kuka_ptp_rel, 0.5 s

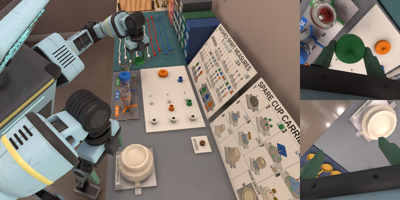R joints 141 14 -90 85 -69 97 -108, 497 -22 237, 0 0 -100, 0 100 0, 110. L joints -28 72 80 116 90 -113 -21, 295 561 142, 0 0 -100, 51 86 0, 56. Torso joints 373. Base. Camera 737 -219 755, -31 63 -71, 91 41 -4

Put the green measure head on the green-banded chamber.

R: PTP_REL {A1 -0.20, A2 0.00, A3 -0.11, A4 0.05, A5 -0.08, A6 -0.14, A7 -0.01}
L: PTP_REL {A1 -10.87, A2 -8.47, A3 13.98, A4 10.49, A5 6.42, A6 -0.80, A7 20.74}
L: GRIP(46.4)
SET_torso({t1 1.4})
